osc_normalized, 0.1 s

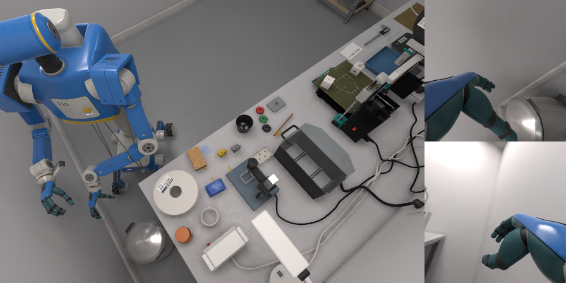R 525 -52 903, 57 67 -48, 68 -5 73, 42, tips 15 18 124, 21 75 125, 4 75 125. L 486 -18 616, 27 40 -88, -83 56 0, 96, tips 15 12 123, 21 -106 124, 4 -106 125. Base. Camera 700 591 1897, -40 -1 -92, 5 100 -3

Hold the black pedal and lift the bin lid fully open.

[0.002, -0.001, -0.054, 0.000, 0.000, 0.000, 0.12, 0.000, 0.000, 0.000, 0.000, 0.000, 0.000, 0.000, 0.000, 0.000, 0.001, 0.001, -0.057, 0.000, 0.000, 0.000, -1.00, 0.000, 0.000, 0.000, 0.000, 0.000, 0.000, 0.000, 0.000, 0.000, 0.000, 0.000, 0.000]
